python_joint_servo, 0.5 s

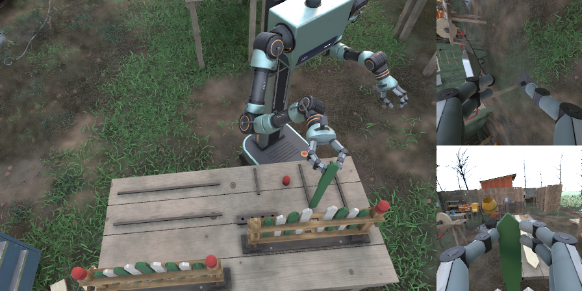R joints 22 33 126 -16 -70 127, 605 -444 553, 86 -51 2, -51 -86 0, 28, tips 0 -23 145, 12 22 146, -12 23 146. L joints -23 9 137 0 -64 9, 456 264 208, 77 4 -64, -64 -1 -77, 48, tips 0 33 145, 12 -32 146, -12 -32 146. Torso joints 752. Base. Camera 813 -914 1323, -50 26 -82, 56 83 -8
right.servo_j([0.381, 0.574, 2.195, -0.287, -1.215, 2.218])
right.gripper.move(0.028)
right.move_thumb(0.000, -0.023, 0.145)
right.move_index(0.012, 0.022, 0.146)
right.move_middle(-0.012, 0.023, 0.146)
left.servo_j([-0.399, 0.155, 2.392, 0.005, -1.113, 0.157])
left.gripper.move(0.048)
left.move_thumb(0.000, 0.033, 0.145)
left.move_index(0.012, -0.032, 0.146)
left.move_middle(-0.012, -0.032, 0.146)
torso.move(0.752)
base.move(0.000, 0.000, 0.000)

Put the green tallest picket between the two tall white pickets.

right.servo_j([0.425, 0.541, 2.043, -0.303, -1.110, 2.235])
right.gripper.move(0.013)
right.move_thumb(0.000, -0.003, 0.137)
right.move_index(0.012, 0.005, 0.140)
right.move_middle(-0.012, 0.008, 0.141)
left.servo_j([-0.400, 0.157, 2.392, 0.006, -1.112, 0.159])
left.move_middle(-0.012, -0.033, 0.146)
